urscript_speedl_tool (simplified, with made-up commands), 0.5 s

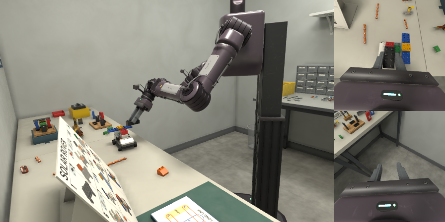R 51 264 1563, -74 64 19, 24 0 97, 42. L -192 299 1026, -58 74 -35, -49 3 87, 30. Base. Camera 1233, -1 25 97, 100 6 0

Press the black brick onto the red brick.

right: speedl(in_tool([0.000, 0.000, 0.000, 0.00, 0.00, 0.00]), a=5)
right: rq_move(159)
left: speedl(in_tool([0.060, 0.012, 0.069, 0.34, 0.04, 0.29]), a=5)
left: rq_move(255)
set_base([0.000, 0.000, 0.000])
